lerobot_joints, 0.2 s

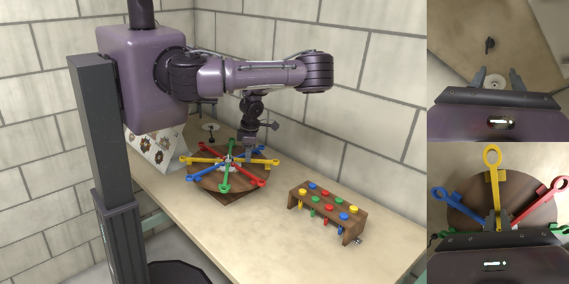R joints 93 35 -115 118 -66 -9 -149, 370 -107 135, 1 4 -100, -65 -76 -4, 11. L joints 98 58 -123 95 -63 2 -4, 471 341 121, 0 0 -100, -76 65 0, 52. Torso joints 842. Base. Camera -287 -877 743, 48 74 -47, 83 -55 -1
{"right_j1.pos": 93.4, "right_j2.pos": 34.8, "right_j3.pos": -115.2, "right_j4.pos": 118.0, "right_j5.pos": -65.6, "right_j6.pos": -8.7, "right_j7.pos": -148.6, "right_grip.pos": 10, "left_j1.pos": 97.7, "left_j2.pos": 57.7, "left_j3.pos": -122.8, "left_j4.pos": 94.6, "left_j5.pos": -63.1, "left_j6.pos": 2.0, "left_j7.pos": -4.2, "left_grip.pos": 47, "t1.pos": 841.6, "forward.pos": 0.0, "left.pos": 0.0, "turn_left.pos": 0.0}

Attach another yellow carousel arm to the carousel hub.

{"right_j1.pos": 93.0, "right_j2.pos": 35.3, "right_j3.pos": -115.4, "right_j4.pos": 118.1, "right_j5.pos": -64.9, "right_j6.pos": -9.3, "right_j7.pos": -149.3, "right_grip.pos": 0, "left_j1.pos": 97.7, "left_j2.pos": 57.7, "left_j3.pos": -122.8, "left_j4.pos": 94.6, "left_j5.pos": -63.1, "left_j6.pos": 2.0, "left_j7.pos": -4.2, "left_grip.pos": 47, "t1.pos": 841.6, "forward.pos": 0.0, "left.pos": 0.0, "turn_left.pos": 0.0}
